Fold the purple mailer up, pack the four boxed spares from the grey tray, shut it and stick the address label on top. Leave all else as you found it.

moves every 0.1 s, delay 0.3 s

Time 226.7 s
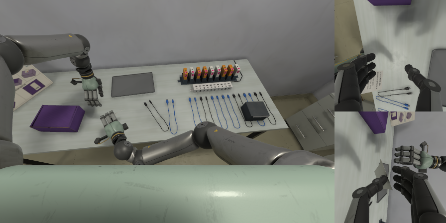C560 R424652330447531579483405526012t500484645i523514646m500515647r477514647e535615291 L400656362500596473502527596068t500543645i523458647m500458647r477458647e398549316 E500560

B501510500
B501510500
B501510500
Rt500499499 B501510500
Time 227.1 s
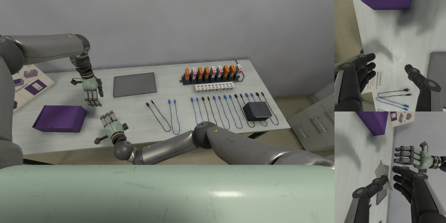C560 R424652330447531579483405526012t500485645i523514646m500515647r477514647e535615291 L400656362500596473502527596068t500543645i523458647m500458647r477458647e399549316 E500560

B501509500
Rt500499500 B501508500
B501507500
B500506500
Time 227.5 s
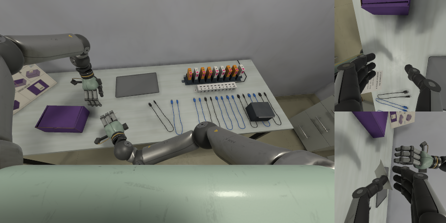C560 R424652330447531579483405526013t500484645i523514646m500515647r477514647e535615291 L400656362500596473502527596068t500543645i523458647m500458647r477458647e399549316 E500560

B500505500
B500504500
hold
Rt500501500
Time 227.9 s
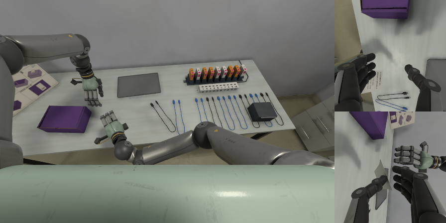C560 R424652330447531579483405526014t500483645i523514646m500515647r477514647e535615291 L400656362500596473502527596068t500543645i523458647m500458647r477458647e399549316 E500560

B501501500
B501503500
B501504500
B500506500
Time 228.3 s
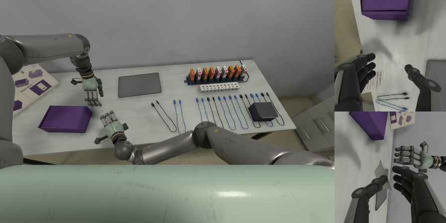C560 R424652330447531579483405526013t500484645i523514646m500515647r477514647e535615292 L400655362500596473502527596068t500543645i523458647m500458647r477458647e399549316 E500560

B501507500
B501508500
B501509500
B501510500
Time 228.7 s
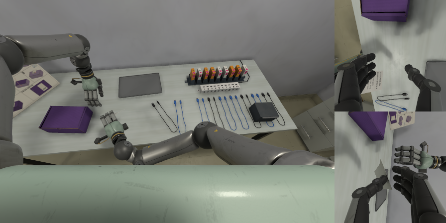C560 R424652330447531579483405526013t500484645i523514646m500515647r477514647e535615291 L400656362500596473502527596068t500543645i523458647m500458647r477458647e399549316 E500560

B501510500
B501510500
B501510500
B501510500
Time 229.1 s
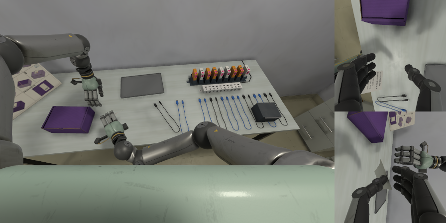C560 R424652330447531579483405526013t500484645i523514646m500515647r477514647e535615291 L400656362500596473502527596068t500543645i523458647m500458647r477458647e398549316 E500560

B501509500
B501508500
B501507501
B501506500
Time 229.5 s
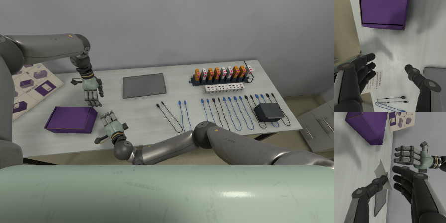C560 R424652330447531579483405526013t500484645i523514646m500515647r477514647e535615291 L400656362500596473502527596068t500543645i523458647m500458647r477458647e399549316 E500560

B501505500
B500504500
Rt500500501
hold
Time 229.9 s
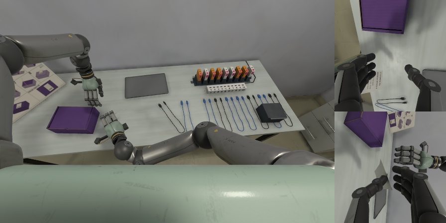C560 R424652330447531579483405526013t500484645i523514646m500515647r477514647e535615292 L400656362500596473502527596068t500543645i523458647m500458647r477458647e399549316 E500560

B500501500
B501503500
B501505500
B501506500
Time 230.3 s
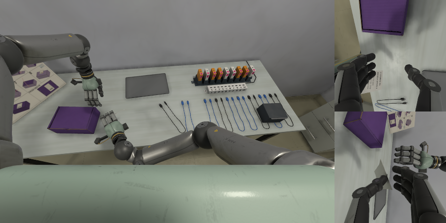C560 R424652330447531579483405526013t500484646i523514646m500515647r477514647e535615292 L400655362500596473502527596068t500543645i523458647m500458647r477458647e399549316 E500560

Rt500500499 B501507500
B501508500
B501509500
B501510500
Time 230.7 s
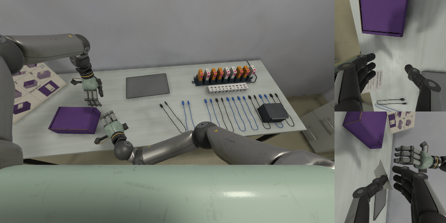C560 R424652330447531579483405526013t500484646i523514646m500515647r477514647e535615291 L400656362500596473502527596068t500543645i523458647m500458647r477458647e399549316 E500560

B501510500
B501510500
B501510500
B501510500
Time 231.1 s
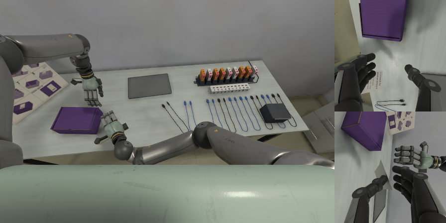C560 R424652330447531579483405526013t500484645i523514646m500515647r477514647e535615291 L400655362500596473502527596068t500543645i523458647m500458647r477458647e399549316 E500560

B501509500
B501508500
B501507500
B501506500
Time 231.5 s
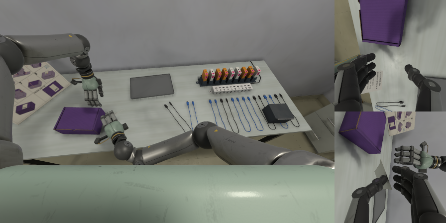C560 R424652330447531579483405526013t500484645i523514646m500515647r477514647e535615291 L400656362500596473502527596068t500543645i523458647m500458647r477458647e399549316 E500560

B500505500
B500503500
B500502500
hold
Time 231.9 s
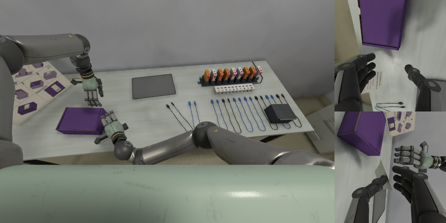C560 R424652330447531579483405526013t500484645i523514646m500515647r477514647e535615291 L400656362500596473502527596068t500543645i523458647m500458647r477458647e399549316 E500560

B500501500
B501503500
Rt500499500 B501505500
B500506500
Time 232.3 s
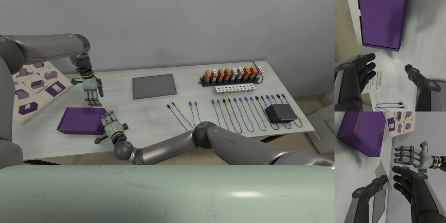C560 R424652330447531579483405526013t500484645i523514646m500515647r477514647e535615292 L400655362500596473502527596068t500543645i523458647m500458647r477458647e399549316 E500560

B500507500
B501508500
B501509500
B501510500
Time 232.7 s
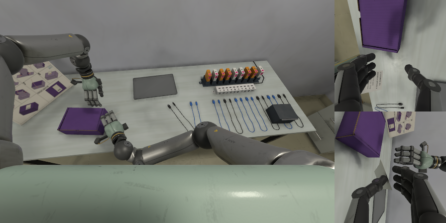C560 R424652330447531579483405526013t500484645i523514646m500515647r477514647e535615291 L400656362500596473502527596068t500543645i523458647m500458647r477458647e399549315 E500560

Rt500501500 B501510500
B502510500
B502510500
B501509500
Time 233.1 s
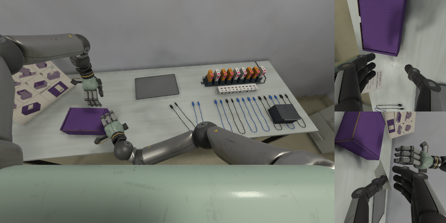C560 R424652330447531579483405526014t500483645i523514646m500515647r477514647e535615291 L400656362500596473502527596068t500543645i523458647m500458647r477458647e399549316 E500560

B501509500
B501509500
B501508500
B500506500
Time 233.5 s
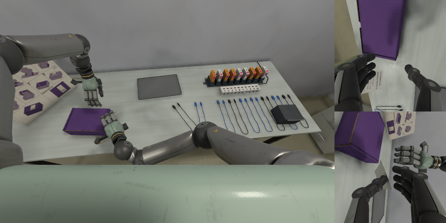C560 R424652330447531579483405526013t500484645i523514646m500515647r477514647e535615291 L400656362500596473502527596068t500543645i523458647m500458647r477458647e399549316 E500560

B500504500
B500503500
hold
hold
